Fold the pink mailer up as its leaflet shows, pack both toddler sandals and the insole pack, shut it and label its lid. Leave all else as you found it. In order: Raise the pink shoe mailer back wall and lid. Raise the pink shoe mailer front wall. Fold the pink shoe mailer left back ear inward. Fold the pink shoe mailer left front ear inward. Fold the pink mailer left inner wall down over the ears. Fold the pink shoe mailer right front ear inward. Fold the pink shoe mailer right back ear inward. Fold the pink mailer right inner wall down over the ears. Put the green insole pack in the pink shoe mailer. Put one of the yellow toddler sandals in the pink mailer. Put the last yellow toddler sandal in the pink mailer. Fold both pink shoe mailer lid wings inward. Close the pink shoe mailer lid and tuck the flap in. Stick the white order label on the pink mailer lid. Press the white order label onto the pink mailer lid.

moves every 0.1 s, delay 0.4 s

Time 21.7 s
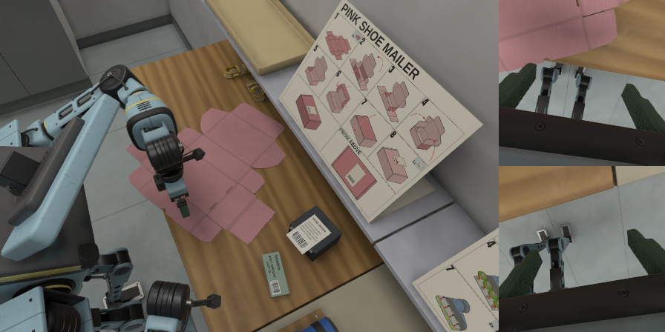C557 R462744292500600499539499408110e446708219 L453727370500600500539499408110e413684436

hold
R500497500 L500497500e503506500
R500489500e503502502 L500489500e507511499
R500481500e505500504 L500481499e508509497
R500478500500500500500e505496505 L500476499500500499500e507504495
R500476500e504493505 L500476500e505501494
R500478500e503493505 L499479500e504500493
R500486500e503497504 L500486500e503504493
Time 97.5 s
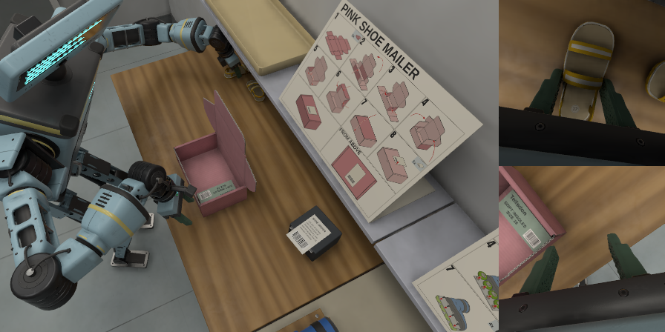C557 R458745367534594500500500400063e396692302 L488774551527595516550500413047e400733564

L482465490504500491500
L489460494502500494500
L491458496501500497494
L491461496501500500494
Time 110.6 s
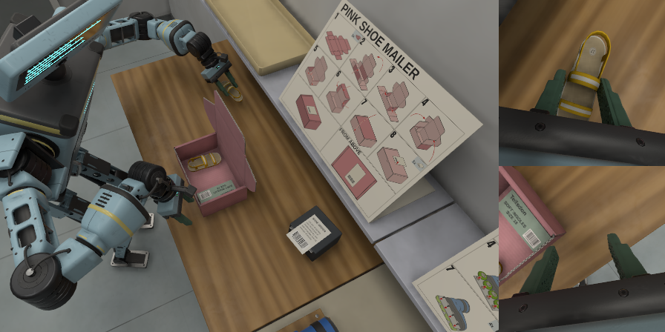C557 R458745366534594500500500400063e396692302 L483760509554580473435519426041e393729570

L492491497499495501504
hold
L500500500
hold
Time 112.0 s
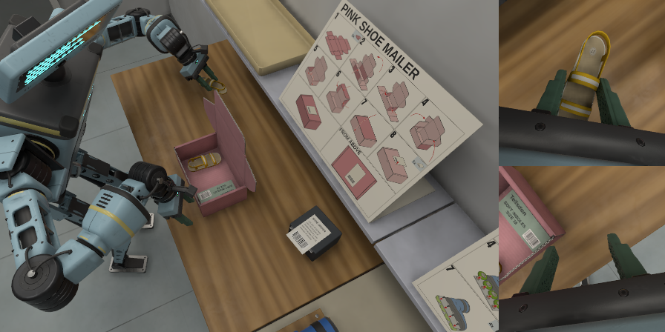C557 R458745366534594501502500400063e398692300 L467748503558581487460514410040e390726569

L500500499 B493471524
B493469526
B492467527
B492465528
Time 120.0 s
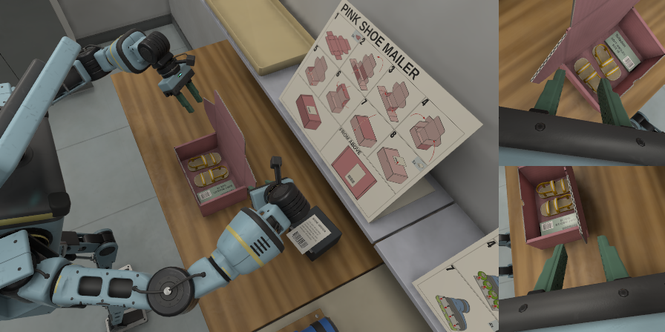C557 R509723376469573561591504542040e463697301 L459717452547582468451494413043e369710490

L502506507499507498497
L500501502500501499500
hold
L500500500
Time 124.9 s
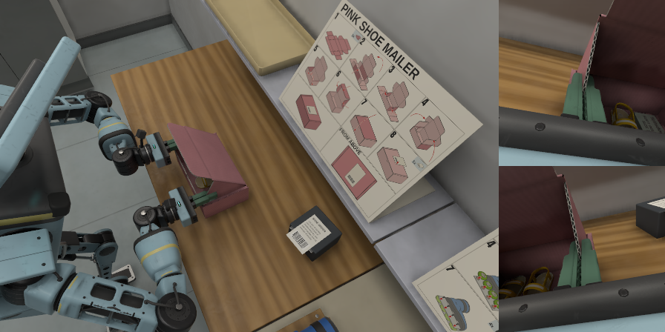C557 R476748385589503546546499411002e456730290 L451745437589503545545500411002e360750477

R501501500
R500501499
R489501492499500503500
R476500482498499506503e497498488
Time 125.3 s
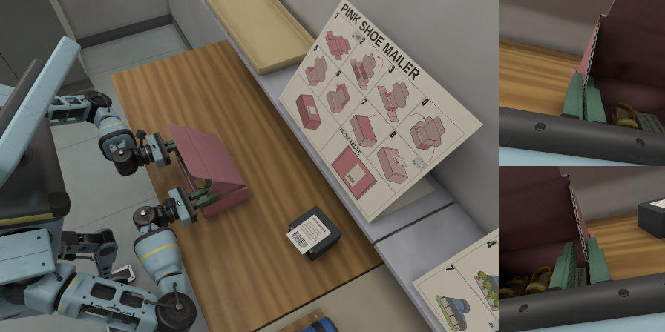C557 R476748385588504547547499412016e456730290 L451745437590503544544500410002e360750477

R483499479496492507500e498480469
R499499481494483508500e494463447
R506499482493479509500
R504499488496485506500e482481455
Re487505478
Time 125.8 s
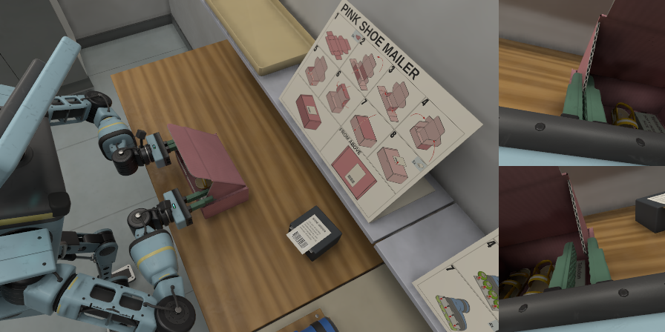C557 R469748381587510549549499413019e455726283 L451745437590503544544500410002e360750477

R501500500e490517491
Re491518494 L501502501
R501500500500500500500e491518495
Re490519496
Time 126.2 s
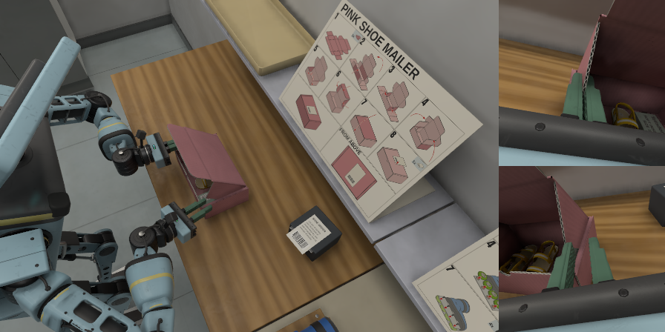C557 R471747374572522566567499426019e450717266 L451745437590503544544501410002e360750477

Re490519496
Re490518497
R500500500e489519498
Re488519498
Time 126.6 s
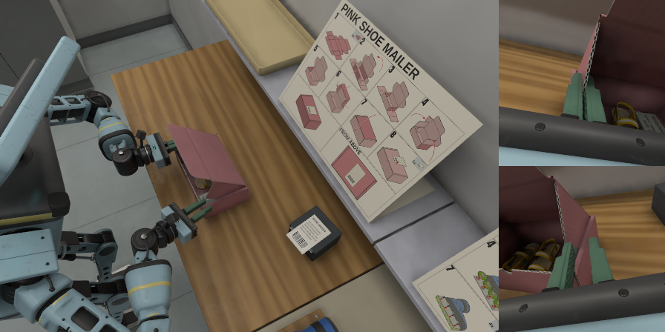C557 R471747374571522566568499427019e446724263 L451746437590503544544501410002e360750477

Re488519499
Re487520499
Re486521500
R501500499e485521501
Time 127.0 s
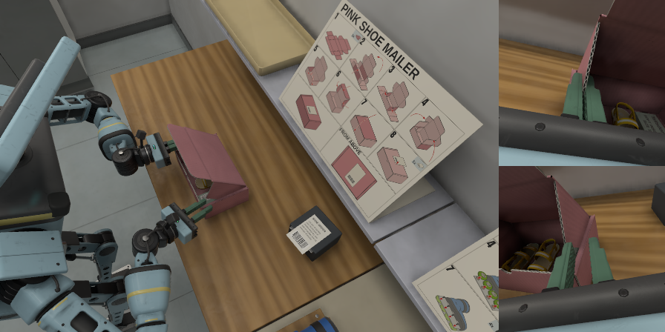C557 R471747374571522566568499427019e442732262 L451746437590503544544501410002e360750477

Re484522502
Re484522504
Re483523505
Re481523507
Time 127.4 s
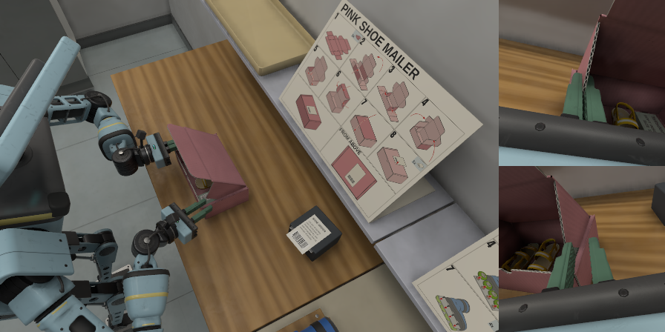C557 R471747374571522567568499427019e434743261 L451746437590503544544501410002e360750477

Re480523508
R501501500500501500500e479523509
Re478524511
Re477524513
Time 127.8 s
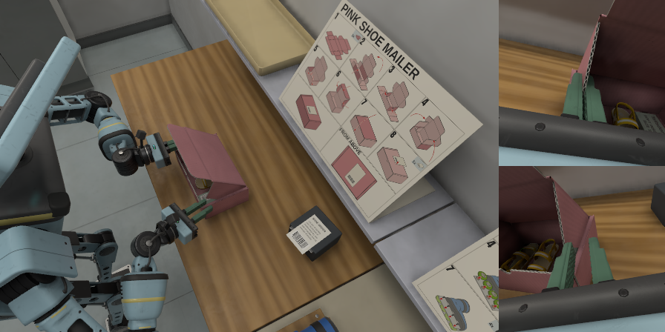C557 R471747374571522567568499427019e427753263 L451746437590503544544501410002e360750477

R500500499e477523514
Re476522516
Re476521518
Re475520520
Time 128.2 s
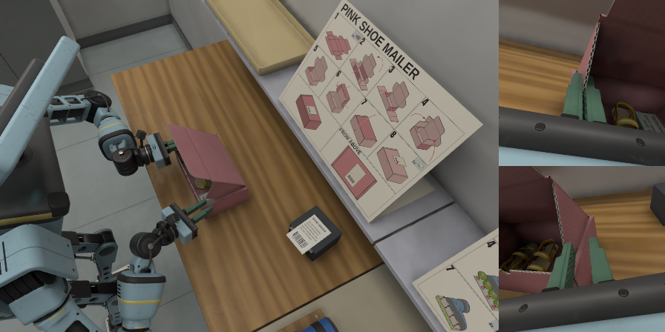C557 R471747374571522566568499427019e417763268 L451746437590503544544501410002e360750477

Re475519522
R501501500e475517524
Re475516525
Re475514527
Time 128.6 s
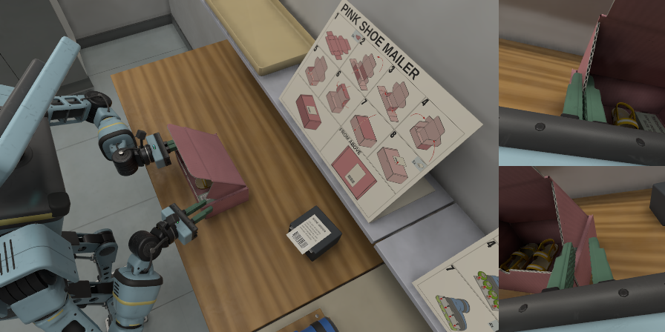C557 R471747374571522566568499427019e410770273 L451746437590503544544501410002e360750477

Re475512529
R502500498498498501500e488507519
R508499494495489504500e525491485
R514496491492480506500e556474457
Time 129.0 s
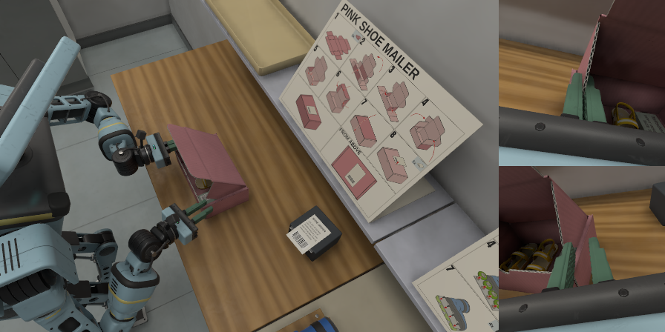C557 R471747374571522567568499427019e399778283 L451746437590503544544501410002e360750477

R517495488490477507500e563462451
R518494489488476508500e559457462
R519493490488475508500e552463484
R519486495488479505504e548469503
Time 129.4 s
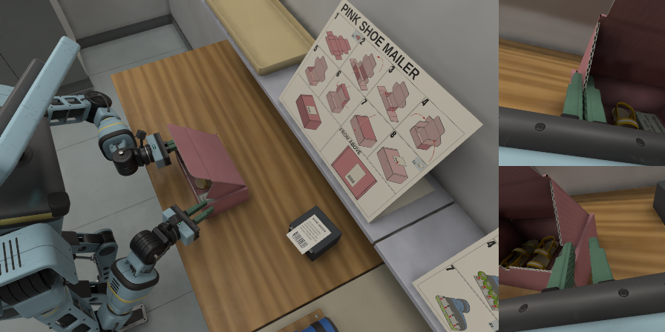C557 R473747373562528573576499435019e404776282 L451746437590503543543501410002e360750477

R517471510489487499500e549470518
R515459524489494494503e550467530
R510456531488495493500e548464538
R503460535486492494503e544461544
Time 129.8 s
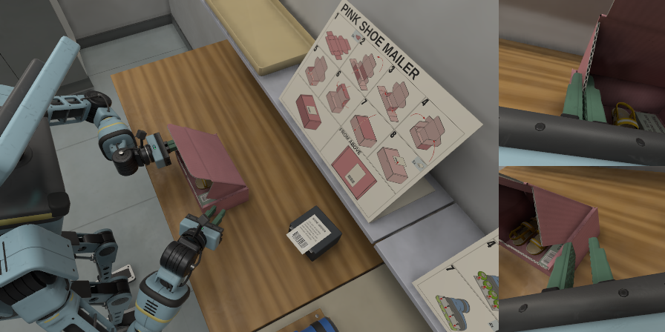C557 R480745368534545582593499463019e422763273 L451746437590503543543501410002e360750477

R494468541485489496500
R485476546484486498503
R476485547484484499500
R471492547484483500503
